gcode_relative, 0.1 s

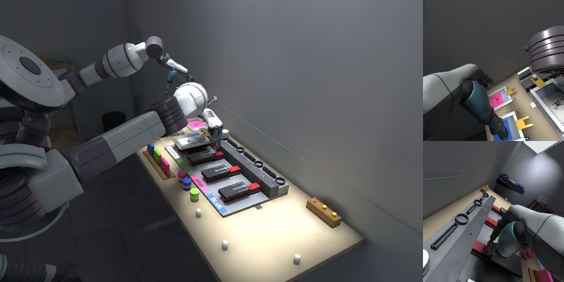R 855 107 954, 2 -15 -99, -2 -99 15, 3, tips 22 41 154, 25 72 155, 9 55 78. L 823 433 1124, 0 0 -100, -100 0 0, 119, tips 22 14 152, 30 -130 154, 6 -130 154. Base. Camera 189 -933 1616, 47 75 -46, 86 -51 4

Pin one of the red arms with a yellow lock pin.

T1 G91 G1 X-0.6 Y-0.1 Z-1.1 A0.0 B0.0 C0.0 S0.0
